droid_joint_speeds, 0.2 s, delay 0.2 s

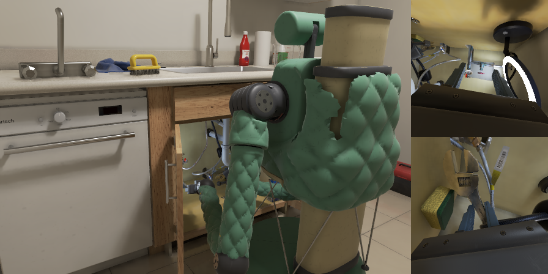R joints 10 9 -25 75 -87 -48 159, 845 -223 94, 90 -43 2, 22 50 84, 24. L joints -18 19 -15 121 -8 -37 17, 592 194 162, 88 -14 -45, 20 98 9, 60. Torso joints 284. Base. Camera -735 932 906, 82 -50 -28, -52 -85 1

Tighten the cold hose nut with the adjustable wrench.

[-0.13, 0.02, -0.22, 0.20, -0.23, -0.04, -0.20, 1.00, 0.00, 0.00, 0.00, 0.00, 0.00, 0.00, 0.00, 0.45, 0.000, 0.000, 0.000, 0.00]
